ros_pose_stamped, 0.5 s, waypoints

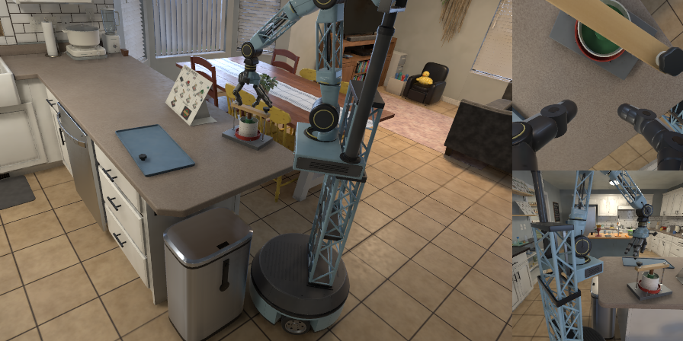R 450 -208 273, 0 -1 -100, -100 -2 0, 50, tips 0 -38 176, 30 121 161, 0 36 178, -30 125 157. Base. Camera 248 1515 923, 6 -85 -52, -99 -13 10
pose: {position: {x: 0.4502, y: -0.2079, z: 0.2734}, orientation: {x: 0.715, y: -0.699, z: 0.004, w: 0.004}}
gripper: {position: 0.0501}
thumb: {thumb_x: 0.0000, thumb_y: -0.0377, thumb_z: 0.1756}
index: {index_x: 0.0303, index_y: 0.1206, index_z: 0.1606}
middle: {middle_x: 0.0000, middle_y: 0.0357, middle_z: 0.1777}
ring: {ring_x: -0.0303, ring_y: 0.1247, ring_z: 0.1570}
base: {forward: 0.0000, left: 0.0000, turn_left: 0.000}

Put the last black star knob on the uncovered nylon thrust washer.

pose: {position: {x: 0.5674, y: -0.1354, z: 0.2310}, orientation: {x: 0.918, y: -0.397, z: 0.005, w: 0.000}}
gripper: {position: 0.0506}
thumb: {thumb_x: 0.0000, thumb_y: -0.0385, thumb_z: 0.1755}
index: {index_x: 0.0303, index_y: 0.1257, index_z: 0.1566}
middle: {middle_x: 0.0000, middle_y: 0.0355, middle_z: 0.1776}
ring: {ring_x: -0.0303, ring_y: 0.1247, ring_z: 0.1573}
